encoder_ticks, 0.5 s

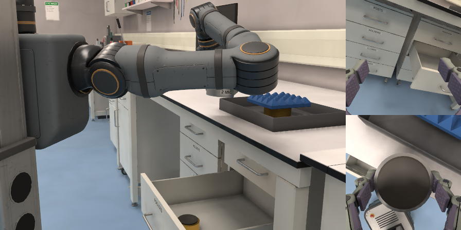R joints 24 90 125 83 -97 61, 441 -391 985, 37 -17 -91, -46 -89 -2, 82. L joints 20 29 65 114 -70 109, 622 248 780, 53 -85 -7, -79 -52 33, 106. Torso joints 547. Camera -661 -576 1145, 93 29 -21, 29 -96 0
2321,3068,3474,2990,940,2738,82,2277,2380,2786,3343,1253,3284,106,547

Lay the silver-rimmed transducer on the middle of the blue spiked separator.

2150,3338,3210,3120,1206,2584,69,2277,2381,2787,3343,1253,3284,106,547
